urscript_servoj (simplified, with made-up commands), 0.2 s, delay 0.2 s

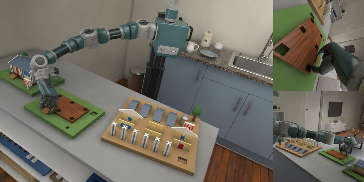R joints 67 66 -80 33 140 -65 -118, 562 -600 901, 35 -17 -92, 50 86 4, 35, tips 15 11 124, 15 78 125, 6 43 74, -10 40 66, -22 39 59. Torso joints 717. Base. Camera 1323 -265 1538, -85 9 -53, 1 99 15
servoj([1.1685, 1.1525, -1.3904, 0.5744, 2.4424, -1.1304, -2.0541])
rq_move(162)
set_thumb([0.015, 0.011, 0.124])
set_index([0.015, 0.078, 0.125])
set_middle([0.006, 0.043, 0.074])
set_ring([-0.010, 0.040, 0.066])
set_little([-0.022, 0.039, 0.059])
set_torso([0.717])
set_base([0.000, 0.000, 0.0000])

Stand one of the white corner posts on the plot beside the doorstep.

servoj([1.2456, 1.2785, -1.4212, 0.9070, 2.3088, -0.9594, -1.7046])
rq_move(190)
set_thumb([0.015, 0.021, 0.124])
set_index([0.015, 0.073, 0.125])
set_ring([-0.010, 0.040, 0.065])
set_little([-0.021, 0.040, 0.059])
set_base([0.000, 0.000, -0.0002])
